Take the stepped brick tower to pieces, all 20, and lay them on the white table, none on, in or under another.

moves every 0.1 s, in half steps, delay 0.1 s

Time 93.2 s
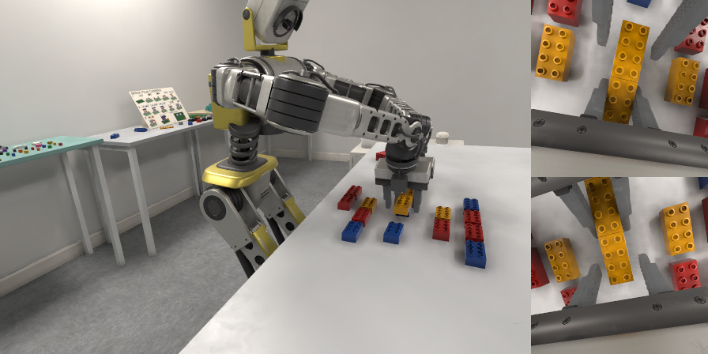C518 R582588436518594529585500448054e515515381 L589592447477588459413500550031e602533541

R500500500500500500460
R500500500500500500460
R500500500500500500467
hold
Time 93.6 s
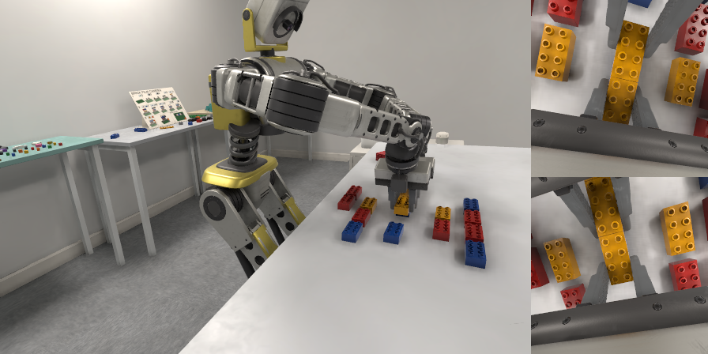C518 R582588436518594529585500448031e515515381 L589592447477588459413500550031e602533541

R500500500499500499500
R500498500492500488500
R497496500483500474500
R497496500478500467500
R497492500480500469500
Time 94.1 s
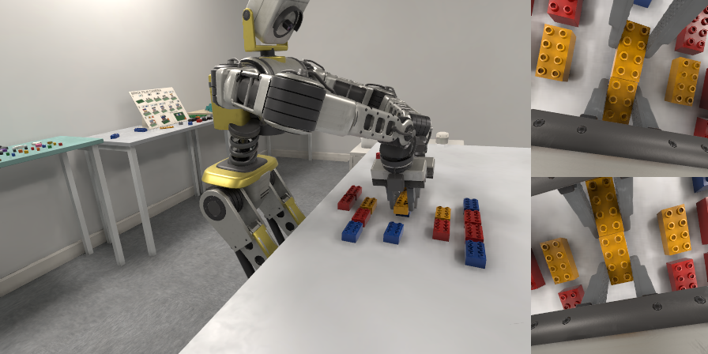C518 R582587436527593524585489448031e513514380 L589592447477588459413500550031e602533541

R499480501484498475500
R499468501489498479500
R500474500492500488500
hold
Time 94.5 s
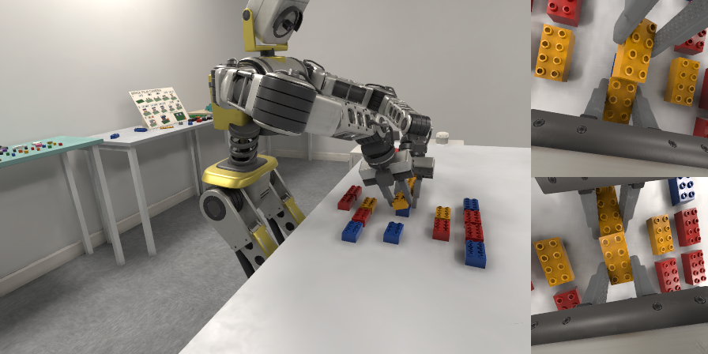C518 R581583436545588513581466451031e509514379 L589592447476588459413500550031e602533541

hold
hold
R512500481505498510500
R525500460511498518500
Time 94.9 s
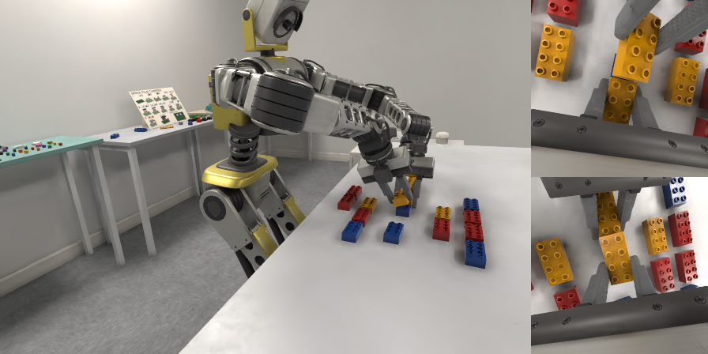C518 R582582436547588511580464451031e509513379 L589592447477588459413500550031e602533541

R538498443514498520500
R540496431514498520500
R525496421513498522500
R506500415511498521500
